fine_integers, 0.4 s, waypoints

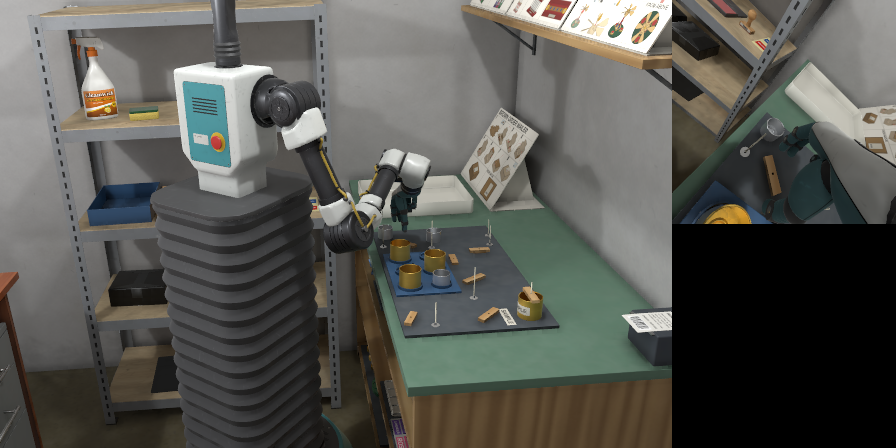R 408 -239 99, 0 0 -100, 70 71 0, 65, tips 15 7 124, 24 87 126, 6 87 125, -10 40 66, -21 39 60. Base. Camera -1216 -1194 850, 75 55 -37, 58 -81 -3
40840,-23933,9941,11891,29016,-27,6505,1512,678,12436,2387,8679,12556,638,8688,12547,-957,3995,6587,-2144,3923,5953,0,0,0

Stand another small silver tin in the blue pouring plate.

45857,-17385,9087,7606,30448,6,6495,1520,632,12437,2390,8729,12551,633,8747,12547,-962,3986,6557,-2087,3922,5891,-9,-9,1
